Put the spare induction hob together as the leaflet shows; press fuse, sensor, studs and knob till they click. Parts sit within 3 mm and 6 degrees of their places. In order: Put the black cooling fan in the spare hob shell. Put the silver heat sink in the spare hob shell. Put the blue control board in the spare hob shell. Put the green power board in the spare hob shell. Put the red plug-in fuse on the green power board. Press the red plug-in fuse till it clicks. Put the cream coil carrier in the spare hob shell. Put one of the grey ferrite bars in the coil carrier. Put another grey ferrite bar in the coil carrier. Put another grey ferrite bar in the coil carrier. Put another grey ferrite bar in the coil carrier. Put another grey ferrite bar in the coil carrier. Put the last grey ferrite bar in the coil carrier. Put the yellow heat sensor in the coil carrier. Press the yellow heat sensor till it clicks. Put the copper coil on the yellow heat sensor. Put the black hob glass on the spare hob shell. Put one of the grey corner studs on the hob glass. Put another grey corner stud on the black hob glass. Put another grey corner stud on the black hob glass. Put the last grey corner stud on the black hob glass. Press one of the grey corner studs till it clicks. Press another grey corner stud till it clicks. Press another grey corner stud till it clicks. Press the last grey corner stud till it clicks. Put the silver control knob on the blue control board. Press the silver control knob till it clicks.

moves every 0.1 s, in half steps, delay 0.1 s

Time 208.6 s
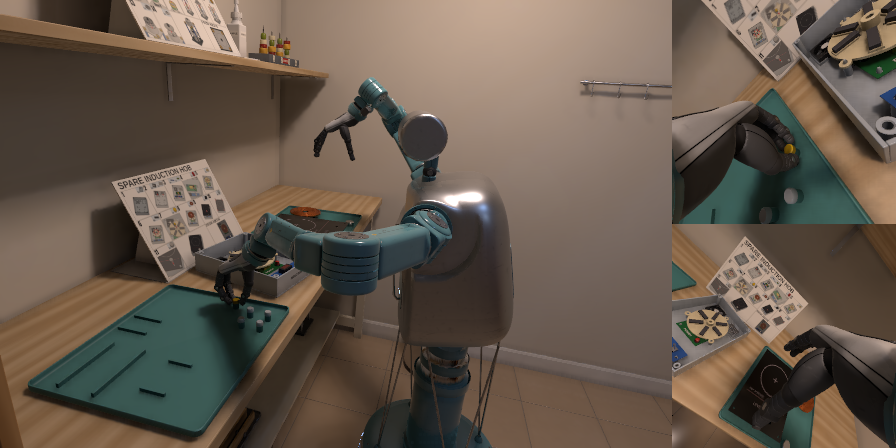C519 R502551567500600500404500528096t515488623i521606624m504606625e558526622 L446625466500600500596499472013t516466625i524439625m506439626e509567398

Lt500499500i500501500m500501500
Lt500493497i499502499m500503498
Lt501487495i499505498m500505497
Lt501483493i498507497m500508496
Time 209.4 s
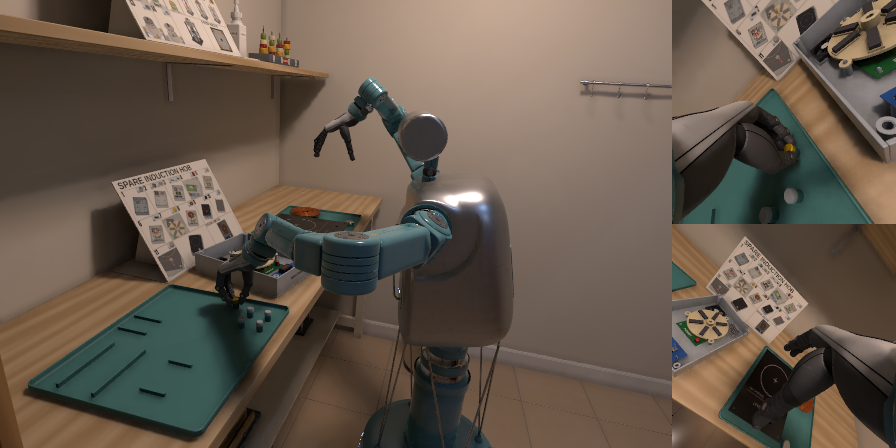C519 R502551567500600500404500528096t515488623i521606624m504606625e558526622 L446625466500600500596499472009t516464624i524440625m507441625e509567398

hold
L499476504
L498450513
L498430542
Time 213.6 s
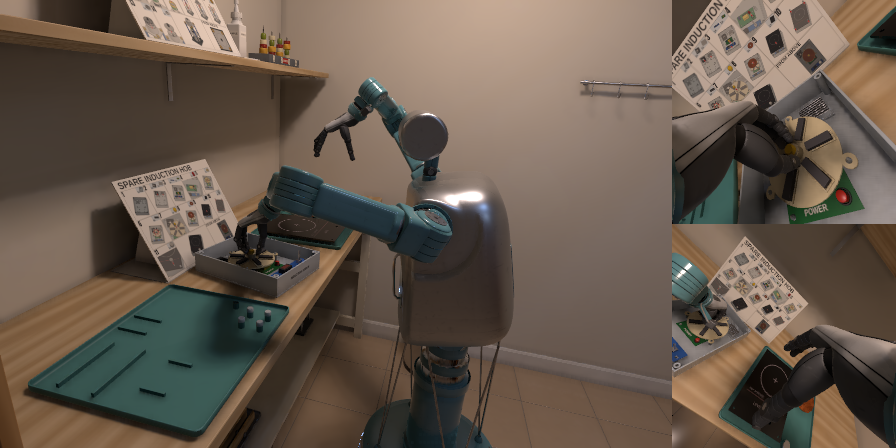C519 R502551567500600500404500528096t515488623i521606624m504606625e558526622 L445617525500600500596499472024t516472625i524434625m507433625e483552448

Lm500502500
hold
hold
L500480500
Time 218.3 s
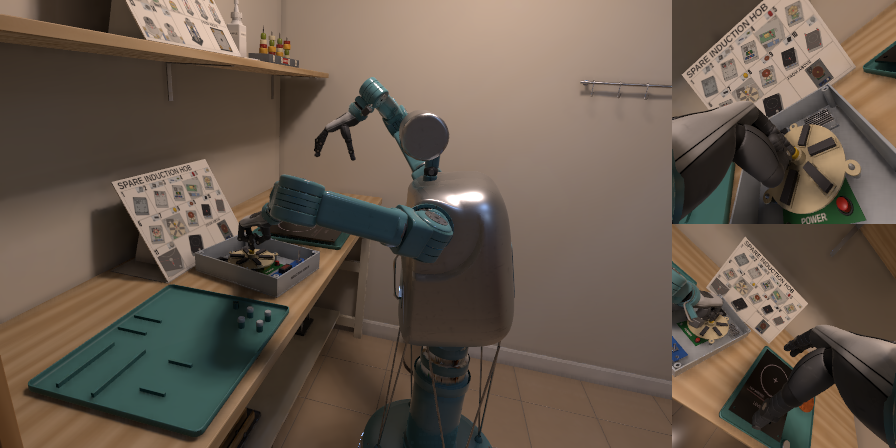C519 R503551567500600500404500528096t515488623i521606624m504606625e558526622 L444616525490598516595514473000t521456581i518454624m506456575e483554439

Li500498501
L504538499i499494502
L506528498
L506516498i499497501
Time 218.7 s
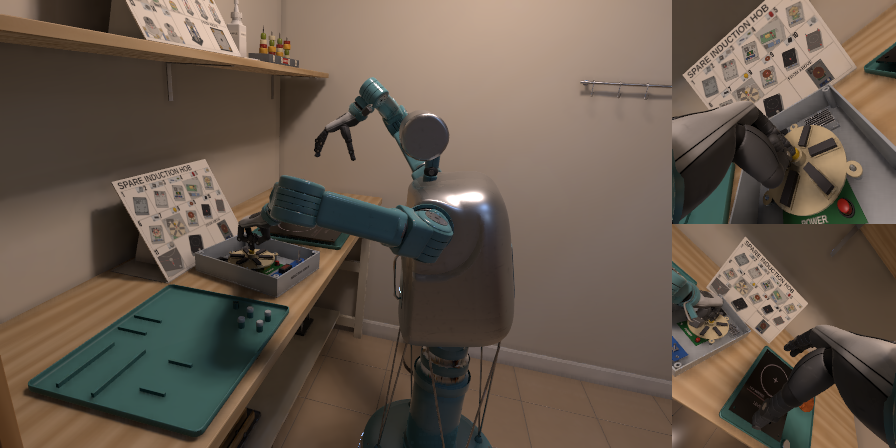C519 R503551567500600500404500528096t515488623i521606624m504606625e558526622 L444616525489598517595515473000t521457580i518455623m506456575e483555439

L502500499i499496501
L502486499i499496501
L500474500
L500468500i500498501
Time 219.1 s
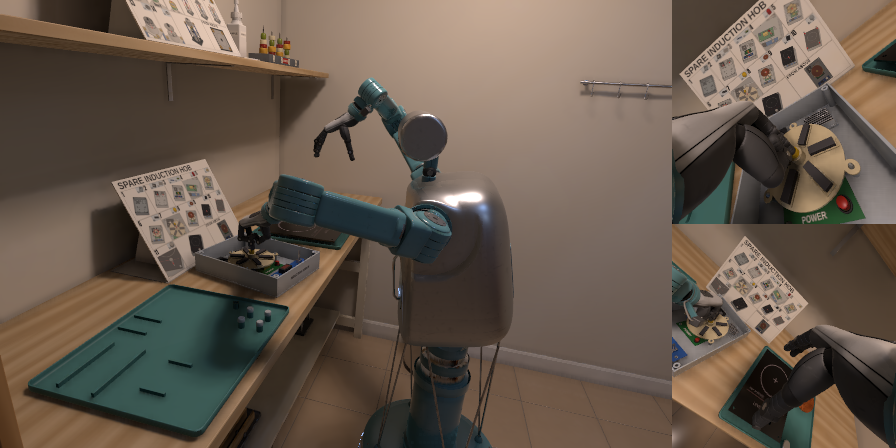C519 R502551567500600500404500528096t515488623i521606624m504606625e558526622 L445614525492599515596512473000t521456580i517453624m506456575e484553439

L500480500
L500492500
L500498500i499500500
Li500501500
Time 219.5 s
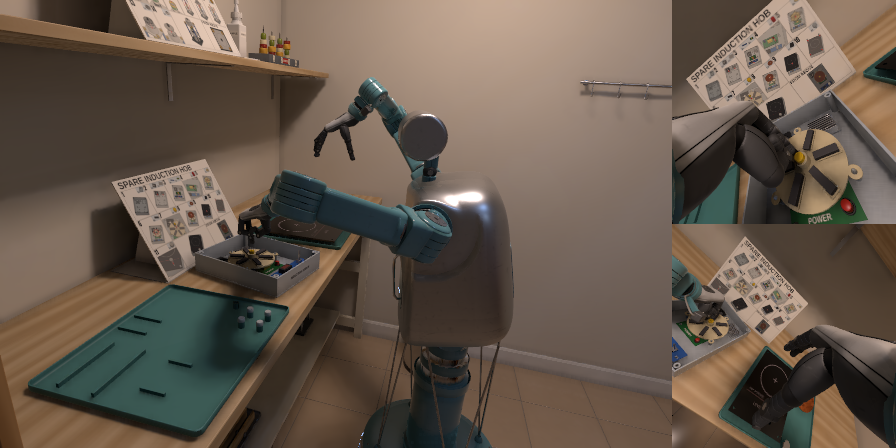C519 R502551567500600500404500528096t515488623i521606624m504606625e558526622 L445610525492599515596512473000t521456580i517452625m506456575e484552439

hold
hold
B500500498
B502499490
B504499480
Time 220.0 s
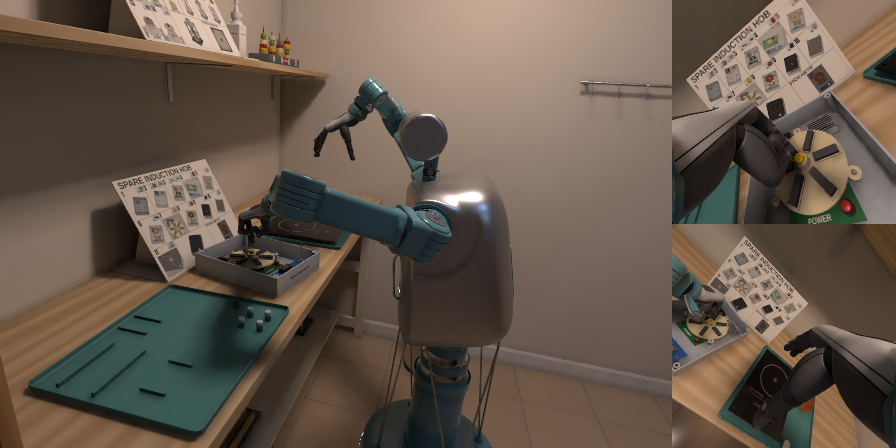C519 R502551568500600500404500529096t515488623i521606624m504606625e558526622 L445610525492598515595512473000t521456580i517453624m506456575e484552439

B506498469
B508498459
B510497451
B511496443
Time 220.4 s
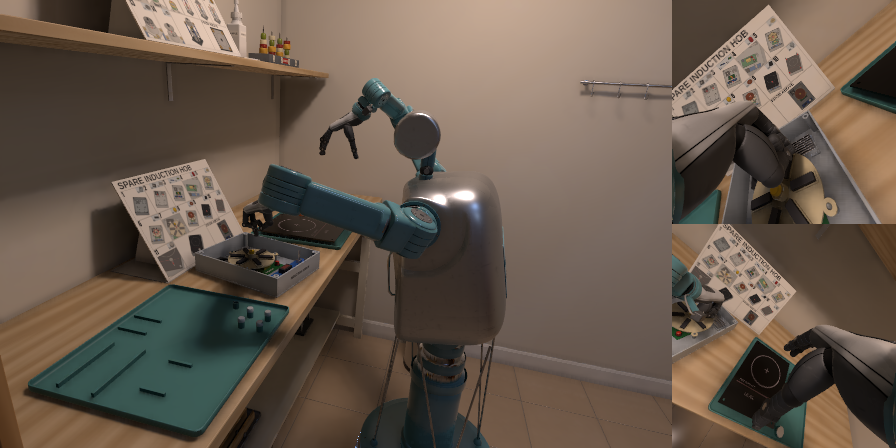C519 R508551581500600500409500541096t515488623i521606624m504606625e571526628 L445610547494599516591512461000t521456580i517453624m506456575e473552457

B512496436
B513496431
B514495427
B514495424
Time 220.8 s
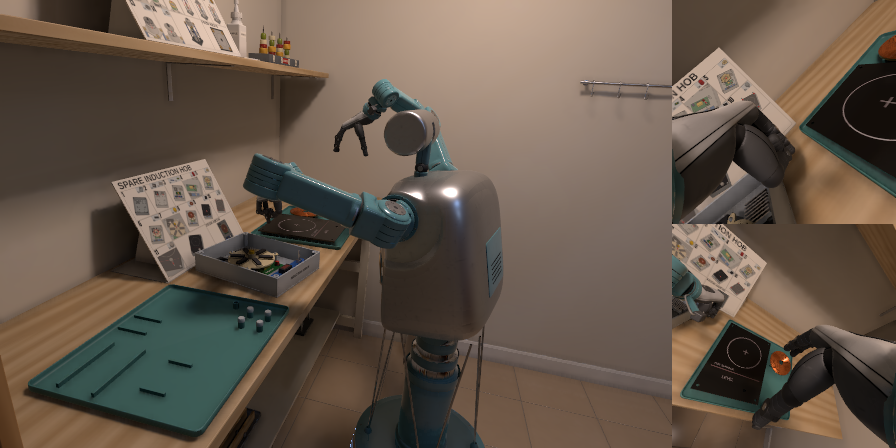C519 R520551602500600500419500559096t515488623i521606624m504606625e592526635 L452610581498599517581512442000t521456580i517453624m506456575e460552488

B514495423
B514495424
B514495426
B513496430
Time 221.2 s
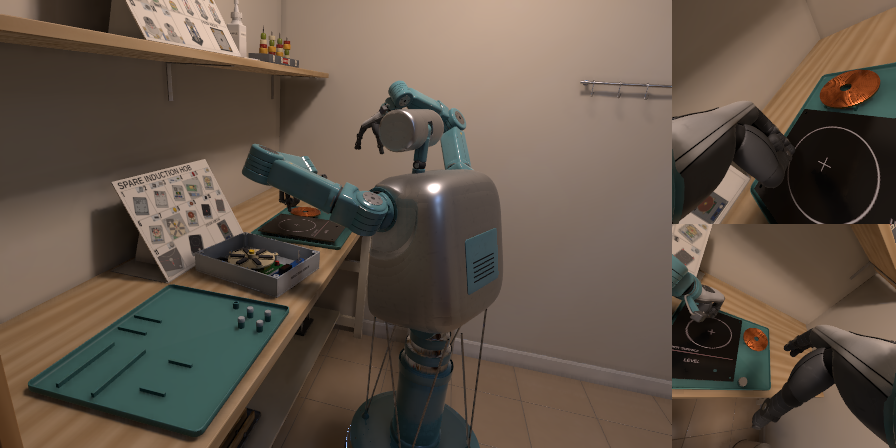C519 R539551622500600500436500577096t515488623i521606624m504606625e616526636 L468610618502599517565512425000t521456580i517453624m506456575e453552524

B512496434
B511496440
B510497448
B509498456
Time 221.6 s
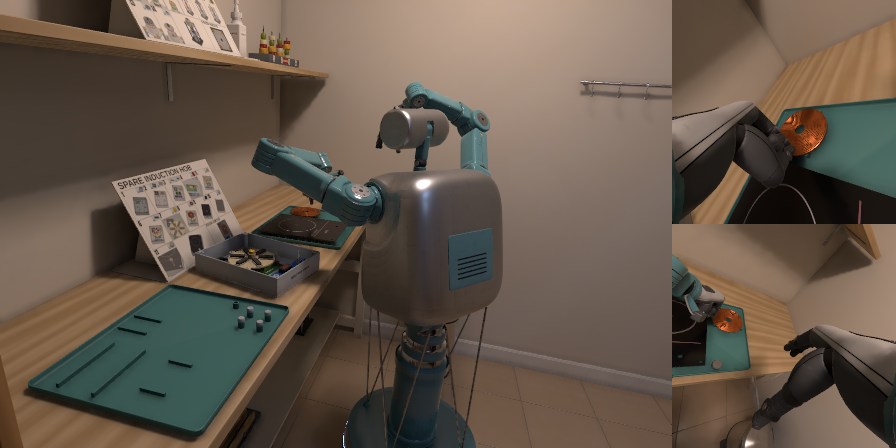C519 R557551633500600500451500587096t515488623i521606624m504606625e636526633 L487610643505599516549512414000t521456580i517453624m506456575e455552554

B507498465
B505498475
B503499486
hold
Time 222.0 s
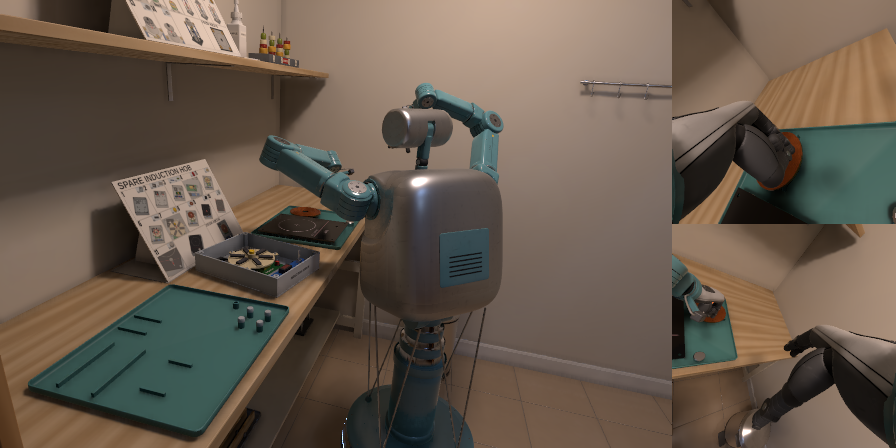C519 R566551637500600500458500591096t515488623i521606624m504606625e643526631 L496610653506599516542512410000t521456580i517453624m506456575e457552566

hold
hold
hold
hold
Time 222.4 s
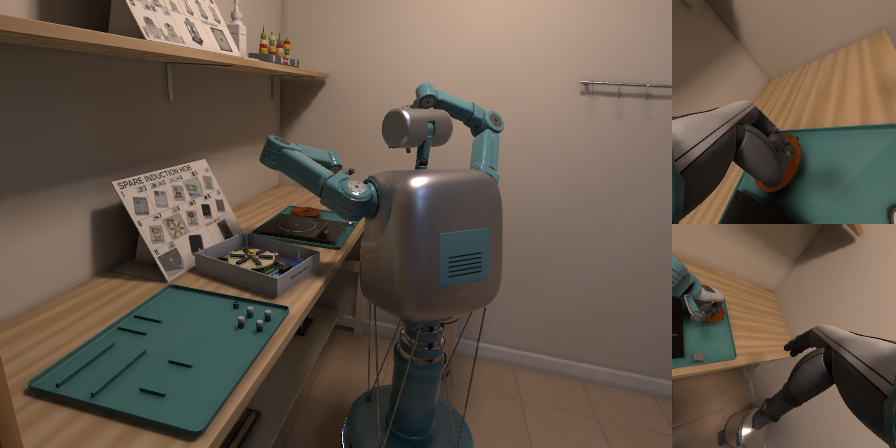C519 R565551637500600500458500591096t515488623i521606624m504606625e644526631 L496610653506599516542512410000t521456580i517453624m506456575e457552567

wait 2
Lt500499504i499495502m500500502
Lt498504522i499478504m500498515
Lt496524540i501463504m499485536
Lt495548538i503454500m498453546
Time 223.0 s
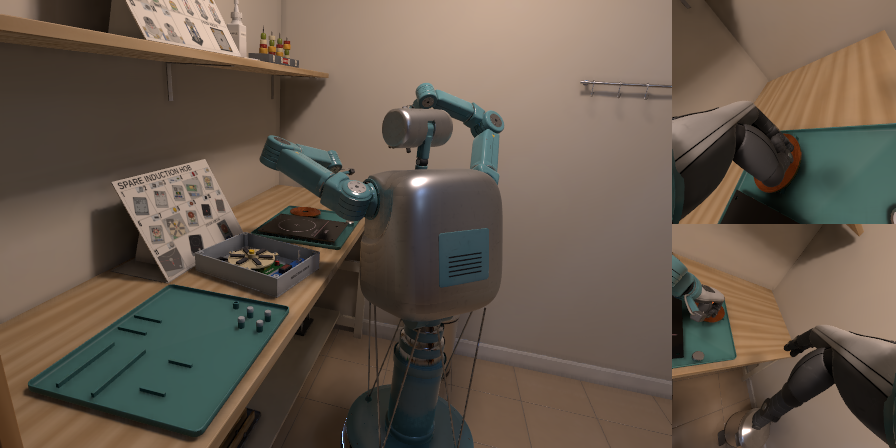C519 R566551637500600500459500591096t515488623i521606624m504606625e644526631 L496610653506599516542512410000t520456593i517443627m506457583e457552567

Lt496552522i504458496m499441535
Lt498533506m500457515
Lt499516499m500475502
Lt499507498i501495498
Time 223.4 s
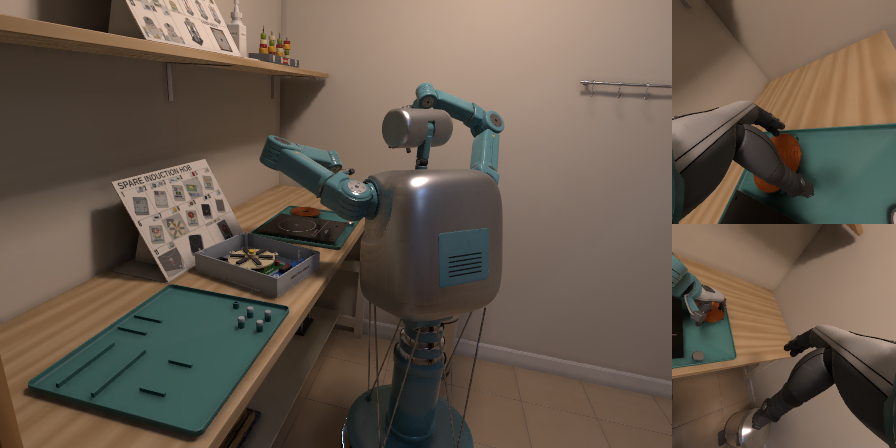C519 R566551637500600500459500591096t515488623i521606624m504606625e644526631 L496610653506599516542512410093t516507624i520397625m504401626e457552567

Lt500502500i501501500m500499500
Lt501483501m500520500
Li501499499m500525500
Lm499519502
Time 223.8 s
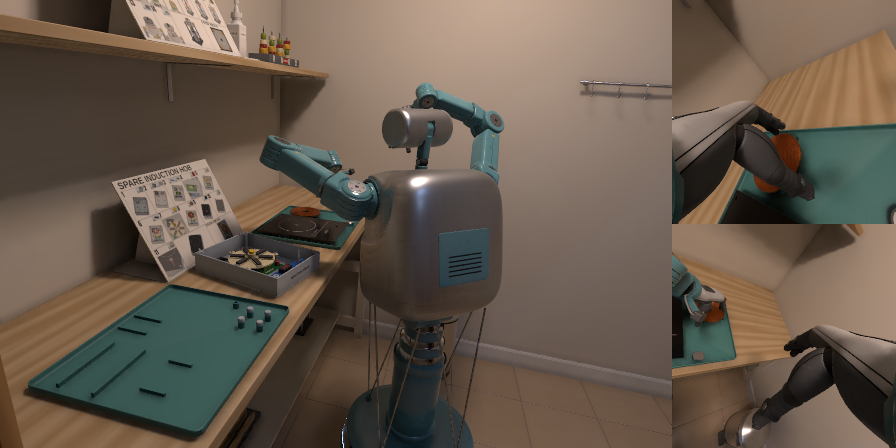C519 R566551637500600500459500591096t515488623i521606624m504606625e644526631 L496610653506599516542512410085t516503625i521401626m504406626e457552567

Lm500524494
Lm501523493
Lm501523492
Lm501520489
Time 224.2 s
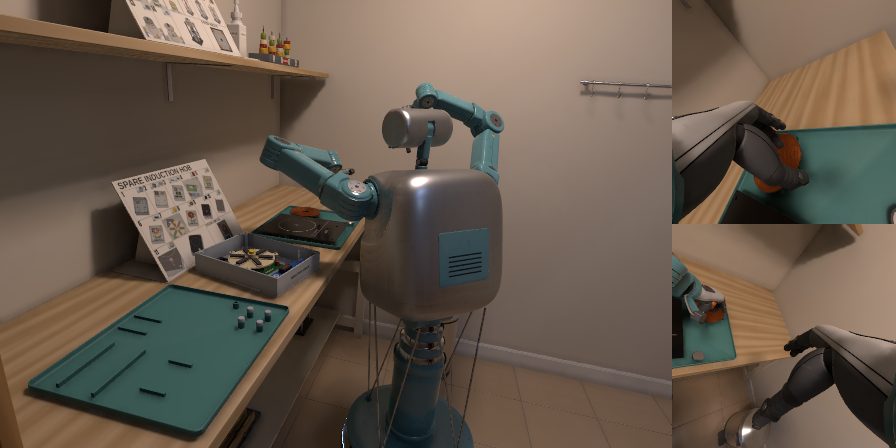C519 R566551637500600500459500591096t515488623i521606624m504606625e644526631 L496610653506599516542512410059t516493625i521401626m505439620e457552567

Lm500519487
Lm500518486
Lm500515484
Lm501513483
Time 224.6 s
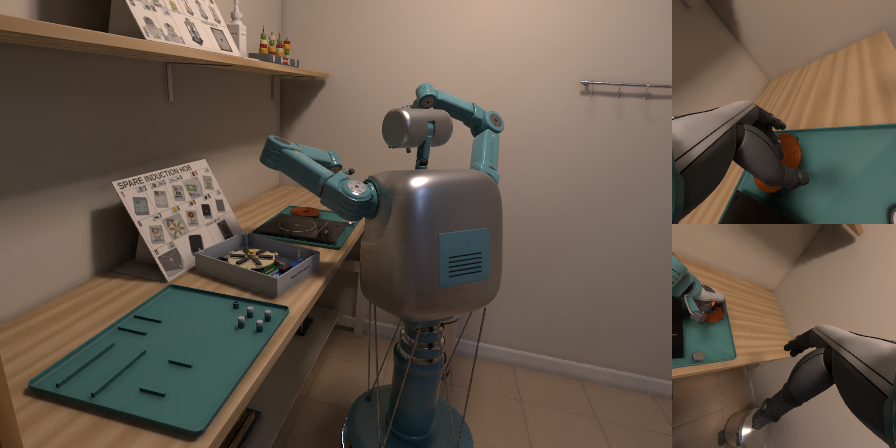C519 R566551637500600500459500591096t515488623i521606624m504606625e644526631 L496610653506599516542512410047t516493625i521401626m505461604e457552567

Lm501509485
Li500497499m500504488
Li500495499m500501491
Lm500499492
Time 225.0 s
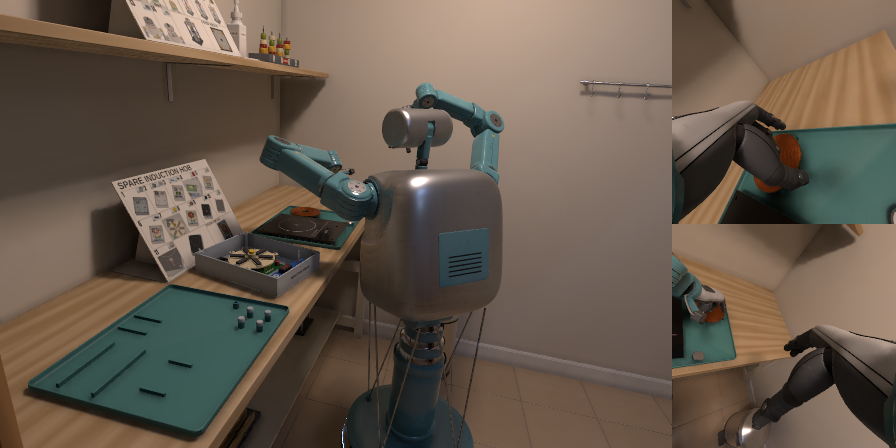C519 R566551637500600500459500591096t515488623i521606624m504606625e644526631 L496610653506599516542512410043t516493625i521401626m505469588e457552567

Li500497499m500498493
Li500503500m500497493
Li500505501m500497495
Li500505501
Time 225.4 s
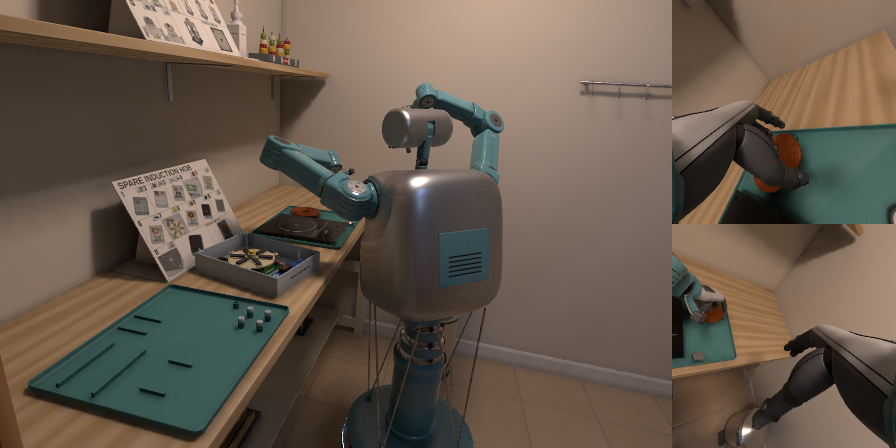C519 R566551637500600500459500591096t515488623i521606624m504606625e644526631 L496610653506599516542512410045t516493625i521401626m506466577e457552567

Li500507500
hold
Li500505500
Li500505500
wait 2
Rt503501500i500499500m500499500
Rt502516502i500497501m500483500
Rt501518501i500495501m500474500
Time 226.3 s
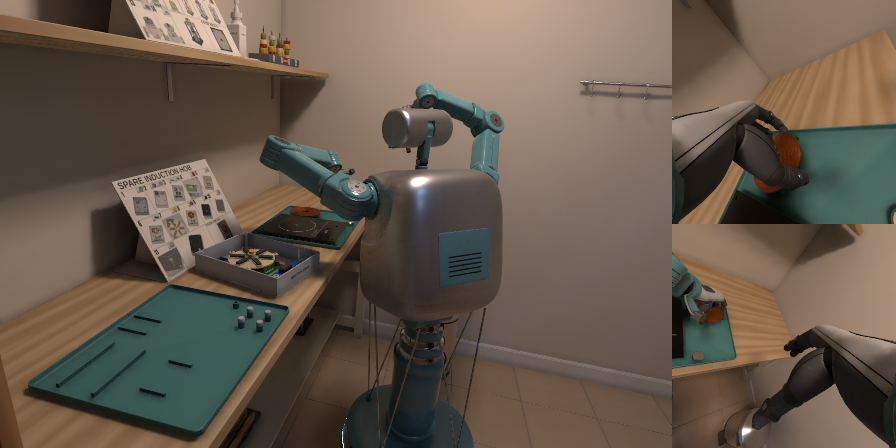C519 R566551637500600500459500591096t517489623i521605624m504606625e644526631 L496610653506599516542512410040t516493625i521411626m506465576e457552567

Ri500493501m499480502
Rm500476496
Rt500502500i500493501m501476494
Ri500492500m501477492
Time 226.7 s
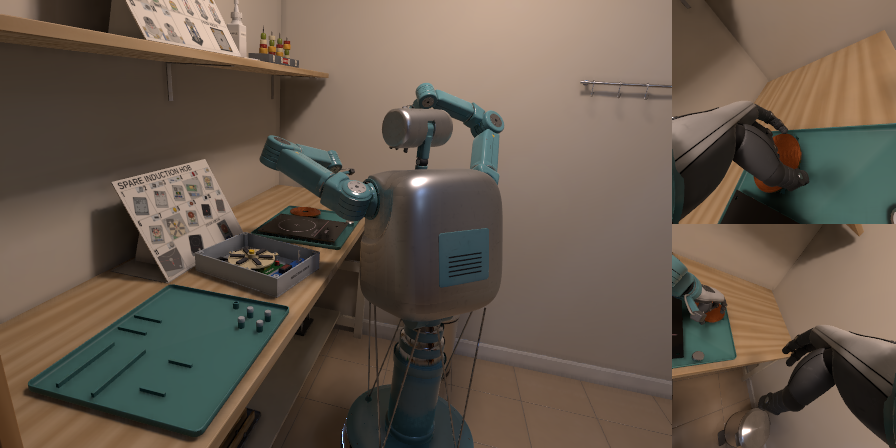C519 R566551637500600500459500591065t517506624i521597626m504575625e644526631 L496610653506599516542512410040t516493625i521411626m506465576e457552567

Rm501479490
Ri500494499m500480487
Rm500482486
Ri500499500m500484485
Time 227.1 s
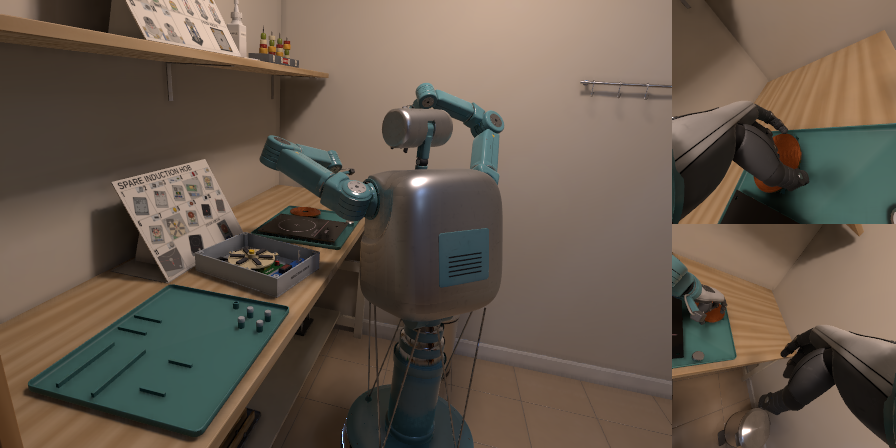C519 R566551637500600500459500591047t517506625i521589625m506547611e644526631 L496610653506599516542512410040t516493625i521411626m506465576e457552567

Rm500486483
Rm501490484
R498502501m501495487 L498500501
R483516505499504503500m500499490 L490502501499504498500
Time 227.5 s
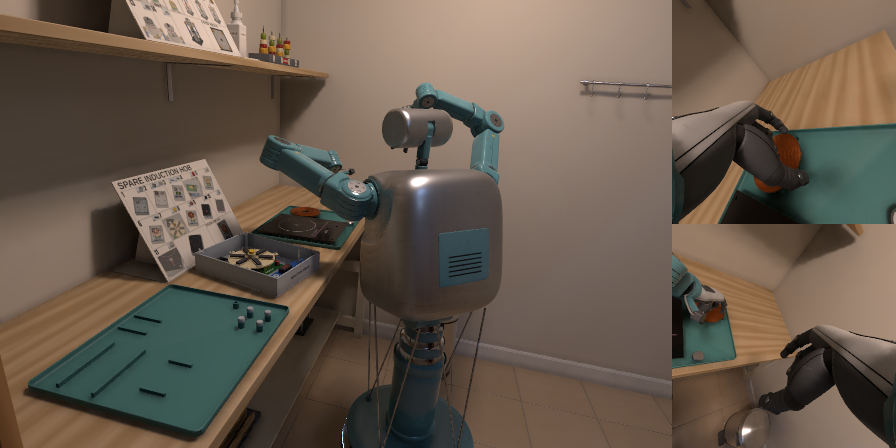C519 R566551637500600500459500591038t517506625i521588626m505531591e644526631 L496610653506599516542512410040t516493625i521411626m506465576e457552567

R463532509499508503500m500501492 L480504504499506498500
R438552515497512505500m500502493 L466506506499510496500
R422568520498516507500m500503493 L454508508498514494500
R413578523499520509500m500502494 L442510510498518492500
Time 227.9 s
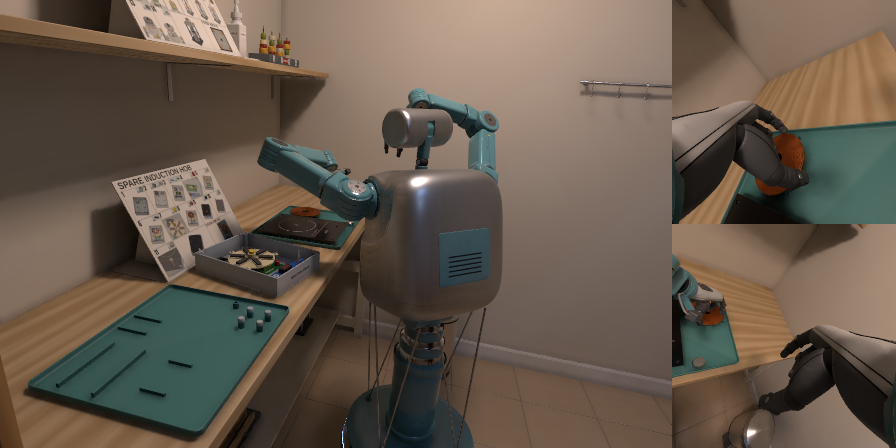C519 R558557639498600499464500593039t517506625i521588626m505532582e638527633 L492611653508598515538511408040t516493625i521411626m506465576e455554564

R411578523499520509500 L435510512498522492500
R411578523497520511500e420518512 L433510512498524492500
R411578523497520511500e418520506 L433512512496522493500
R411578523499520511500 L433512512496522493500
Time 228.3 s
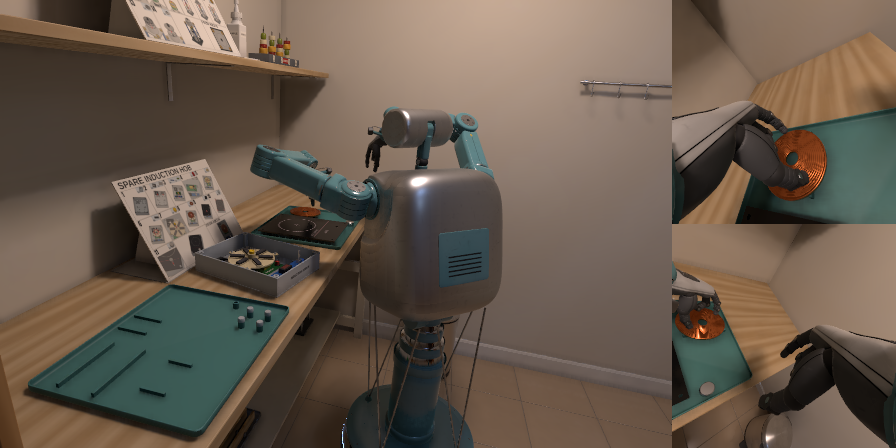C519 R536576645490600497480501598040t517506625i521588626m505534576e616531637 L477613656517598510522506403040t516493625i521411626m506465576e450560559

R411580523501518510500 L433514512496524493500
R410580522501518510500 L437514511496522493500
R410578522499520511500 L445514511496520495500
R413578523499520511500 L456512507497516497500
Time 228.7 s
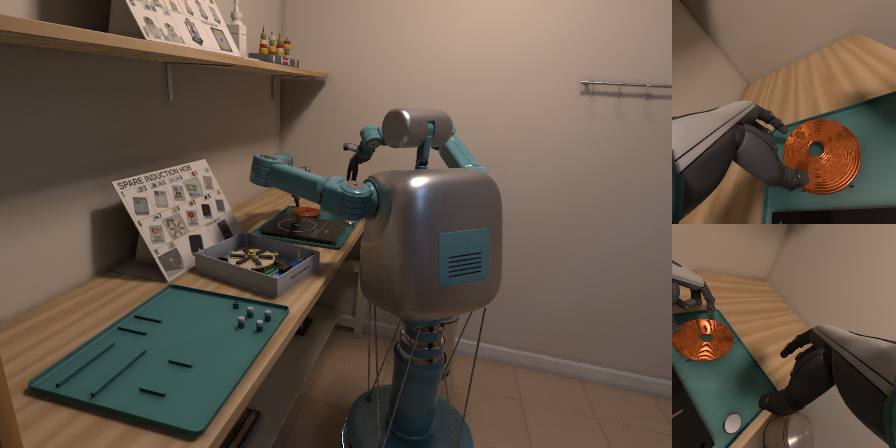C519 R519591649485599499492500600040t517506625i521588626m505534576e601538638 L465616658523597504509502400040t516493625i521411626m506465576e449566560

R413578523501518510500 L466512506497512499500
R415578522503518510500e417608490 L476510505499508498500
R420574520503518510500e424622486 L484510503499506498500
R440564516500516508500e438598477 L490510503
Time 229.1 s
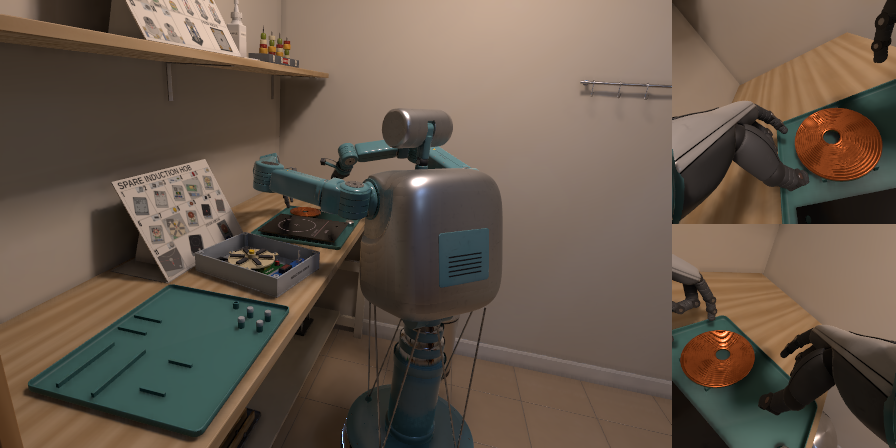C519 R500608654478598501505500600040t517506625i521588626m505534576e582555635 L457618659526597500499501400040t516493625i521411626m506465576e451571564

R459546511502510506500e461562476 L494504502500502500500
R477528507e478538484 L497504499
R489516505501502502500e489522493 L498504501
R497510503
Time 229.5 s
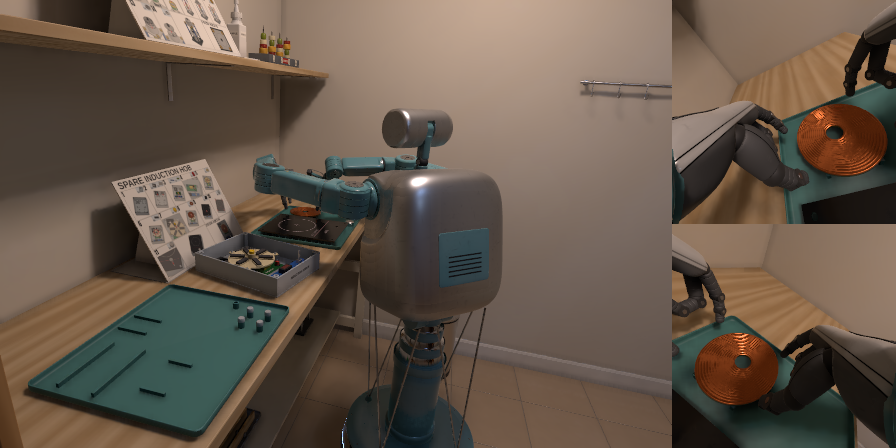C519 R490619656475597503513500599040t517506625i521588626m505534576e572571630 L455620660526596500497500400040t516493625i521411626m506465576e451572565

R499506503 L500502500
hold
R500500500
hold
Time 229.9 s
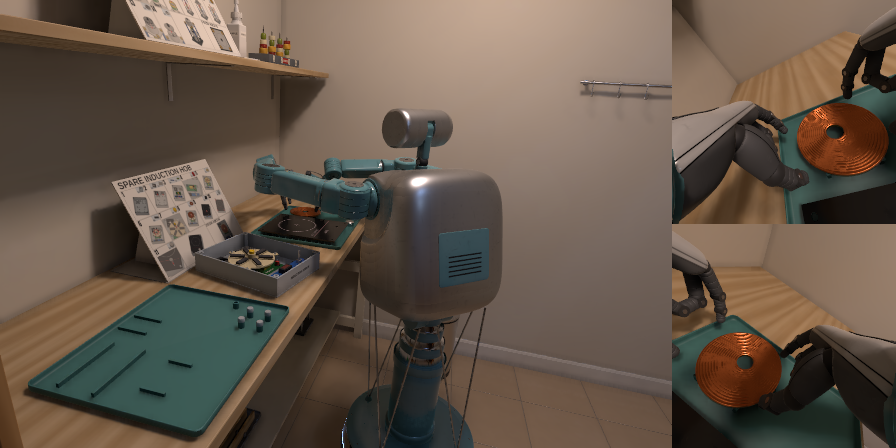C519 R490620657474597503514500599040t517506625i521588626m505534576e572572630 L455620660526596500497500400040t516493625i521411626m506465576e451572565

hold
R505504503 L506504505500502500500
R511510503500502500500e509512510 L513508507500504500500
R514512506e512518513 L516510510502504499500
R512512505502502499500e514518510 L514510510503504501500
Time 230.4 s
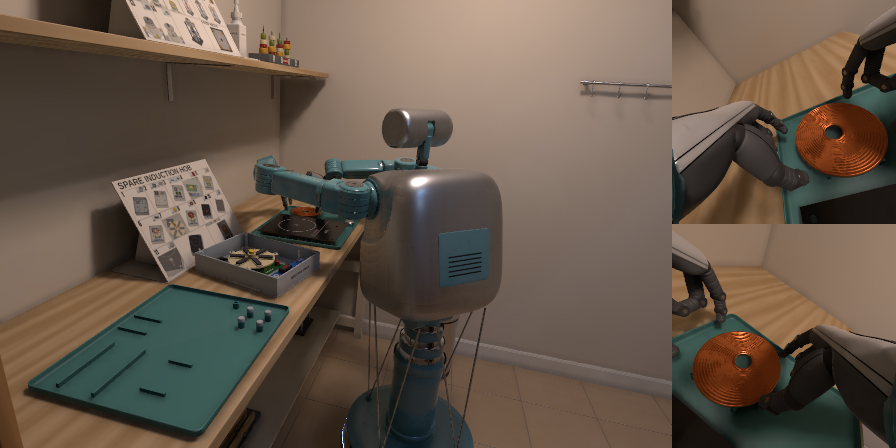C519 R491621657474597504514500599040t517506625i521588626m505534576e573573631 L457621660526596499496500400040t516493625i521411626m506465576e452573566

R507512502 L508510506
R503510501 L503510501
R502512499 L499514498
R500516500 L499516498
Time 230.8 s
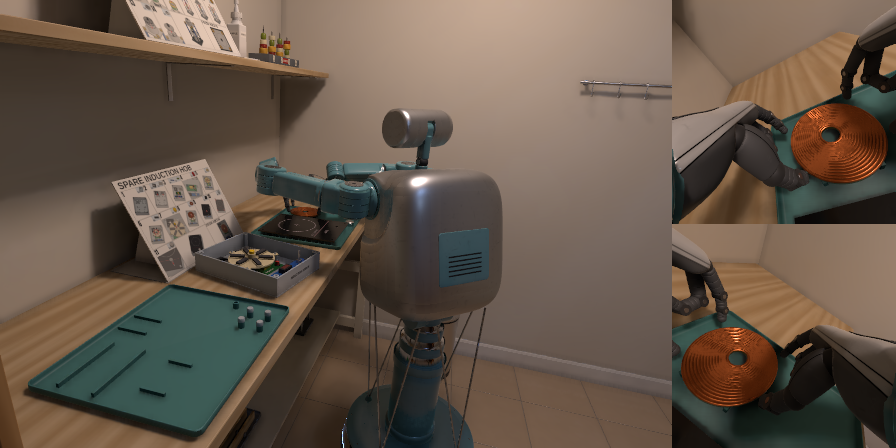C519 R492623658475597505515499599040t517506625i521588626m505534576e574575632 L458623662526597500494501400040t516493625i521411626m506465576e452574567

R500516500 L500514500
R500514500 L501512502
R500510500 L500512500
R498508501 L500510500
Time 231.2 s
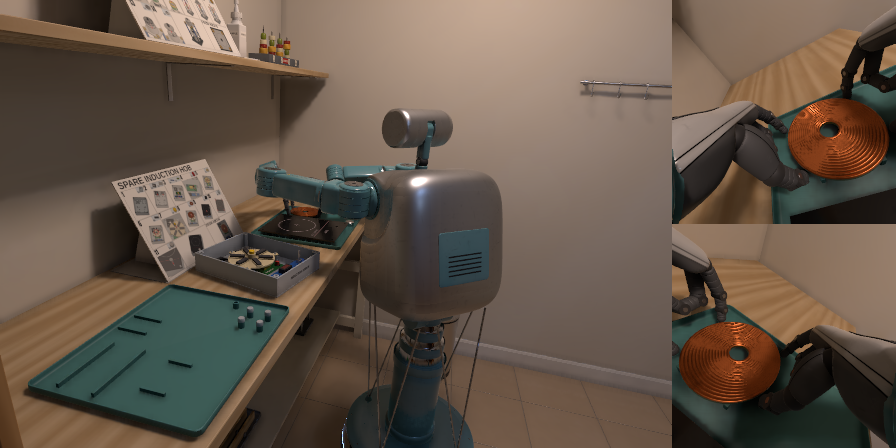C519 R493627658475597505515499599040t517506625i521588626m505534576e574577633 L458627662526597500494501400040t516493625i521411626m506465576e452576567

R496504499 L502504499
R494502500 L506500500e499492498
R492500500 L510500499500498500500
R488500502500502500500 L512500498
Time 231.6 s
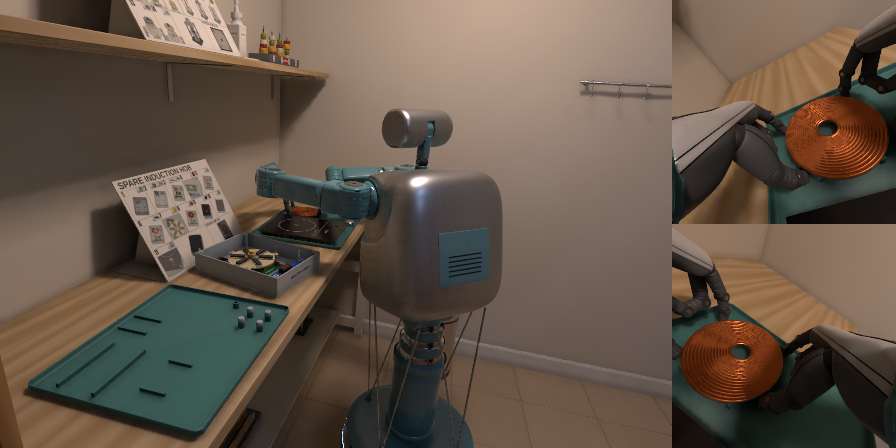C519 R492628658475597505515499599040t517506625i521588626m505534576e574578632 L459627662526597500494501400040t516493625i521411626m506465576e452576567

R485500500500504500500 L514498498500498500500
R487498500 L514498498499498498500t501500500i500499500
R489498499501502502500t502501500i501499500 L514498498499498498500i501499500
R490496501t502501500i503499500 L515498500t502501500i503499500
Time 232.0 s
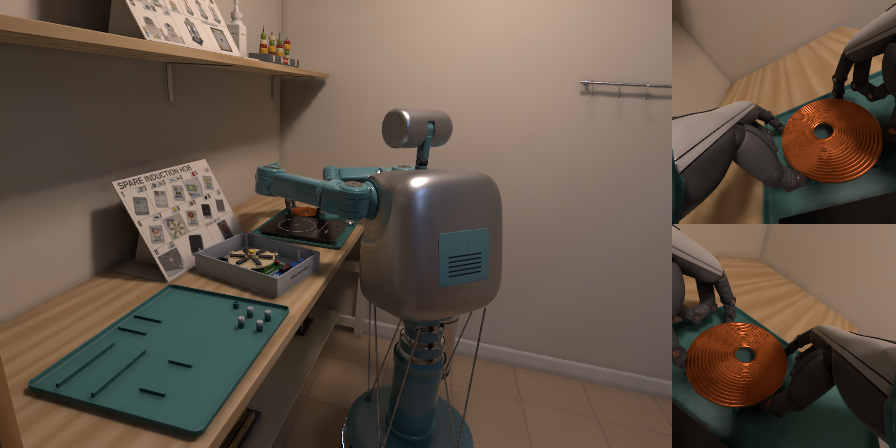C519 R490628658475597505517499599041t513505624i520589626m505534576e571578629 L461627661526597500496501400041t513493624i520409626m506465576e451574566

R492492500t502502500i503499500 L513494500t501501500i503500500
R493490498t502502500 L513492500t501502500i503502500
R493488498t502503500i503497500 L513488500
R493484498 L511486501
